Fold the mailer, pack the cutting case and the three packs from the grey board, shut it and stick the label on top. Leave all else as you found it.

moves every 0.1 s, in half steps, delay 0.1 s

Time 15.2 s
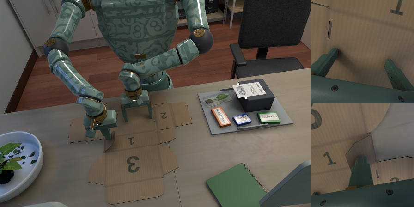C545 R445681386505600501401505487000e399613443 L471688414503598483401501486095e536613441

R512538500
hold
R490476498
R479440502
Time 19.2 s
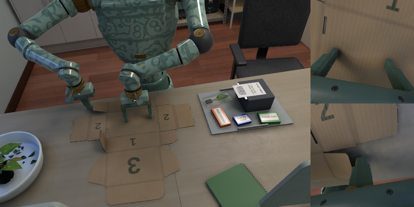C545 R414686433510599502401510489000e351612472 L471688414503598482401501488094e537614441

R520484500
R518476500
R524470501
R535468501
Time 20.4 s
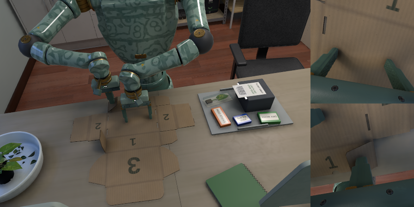C545 R442681436504600501401505489000e369613454 L471688414503598483401501488094e537614441

R512536500
R502518498498500500500
R493478496496500501500
R483438493492500500500
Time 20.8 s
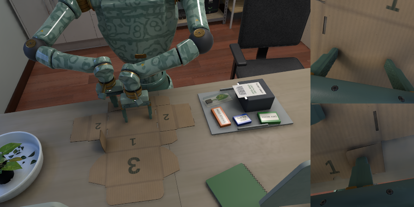C545 R444686436505600500401505489000e372617454 L471688414503598482401501488094e537614441

R476408485487500502500
R476406475487500502500
R493430445487500504500
R510460420489500504500 L504518499
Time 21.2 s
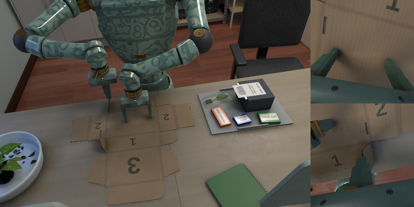C545 R440668432504599491401503489000e367607454 L471688414503598482401501488094e537614441

R525484415489500502500 L519490498504502503500
R531498429489500502500 L540456494505502503500
R522500460 L562428488505502503500
L576426485506502501500
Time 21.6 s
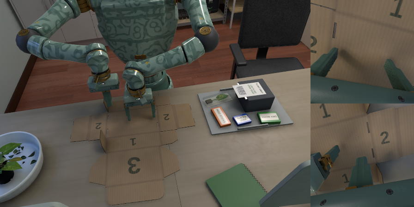C545 R445665416502599484401500489000e374604449 L477682412502599485401500488094e541611441

R500500500 L584440480506502501500
L586454477506500499500
L584464478506500499500
L571474484
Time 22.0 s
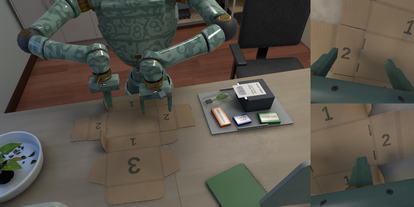C545 R445665415502599483401500489000e376604449 L494670408501599490401500489094e557603443

L543486490502500500500
L515496497
hold
hold
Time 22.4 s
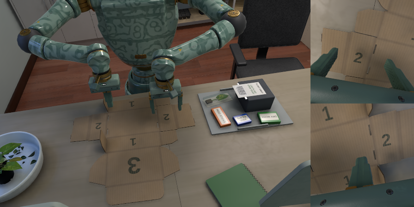C545 R445665416502599483401500489000e376604449 L502668406501600491401500489094e564601446

hold
hold
R520530492500502500540 L520514482502500500460
R540560486498502500540 L540530461506500501460
R542572484498500500540 L550542455506500501460
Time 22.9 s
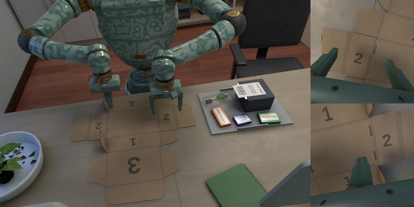C545 R446668415502599483401500489000e377606448 L504669405501600492401500489086e565602446

R533570488498500500540 L547544458506500501460
R522566494500500500540 L538544465504500499460
R515558497500500500526 L530546471504500499482
R509548498 L520546480504500501500
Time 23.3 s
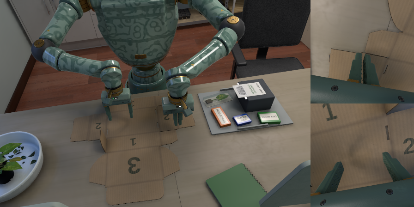C545 R454683412501599483401499490080e386615447 L514678396501600497401500489003e564607446

R504536499 L513542486
R500524500498500500500 L506536491502500500500
L500532492
L483518493
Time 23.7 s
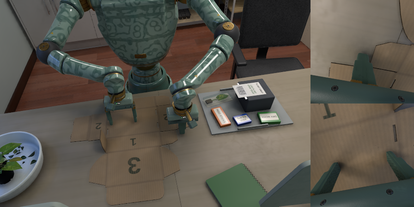C545 R455688412502598482401500489094e388619448 L517687393500600500401500489000e561613446

L470502496
L475490495499500506500
L487476495500500512500
L486466497498502518500
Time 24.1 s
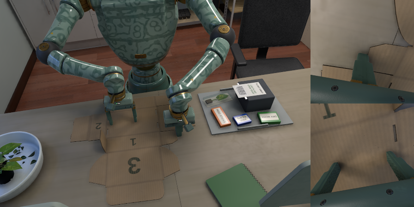C545 R455688412502598482401500490094e388619447 L514689392500600500401500489000e558614446

L480466496498500518500
L470464496500500512500
L456462495
L436468493500500500500
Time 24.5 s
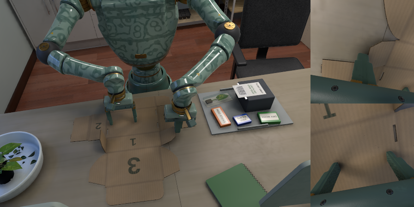C545 R455688412502598482401500490094e388619447 L511681392490599499401490489000e561612446

L420478492501500496500
L425492489500500492500
L433504491500500492500
L442522493
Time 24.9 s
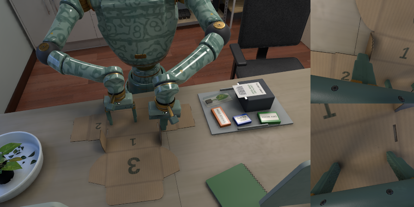C545 R455688412502598482401500490094e388619447 L497676390493600499401493489000e550609442

L451536492
L462546494
L476548495500500500500
L489538496
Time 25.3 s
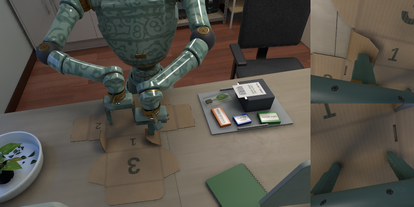C545 R455688412502598482401500490094e388619447 L486683389495600499401495489000e537612441

hold
L508474502
L519438506e542458492
L531414518500500498500
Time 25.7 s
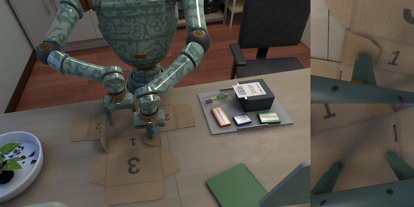C545 R455688412502598482401500490094e388619447 L485685389495600499401495489000e536614441

L540416537
L545440558502500498500
L550468577503500496500
L549494589
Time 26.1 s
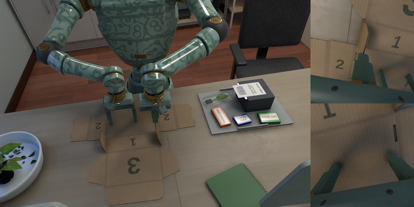C545 R455688412502598482401500490094e388619448 L492669397496600499401496489000e551603441

L546510595
L542520596502500498500
L540528596503500496500
L538534593
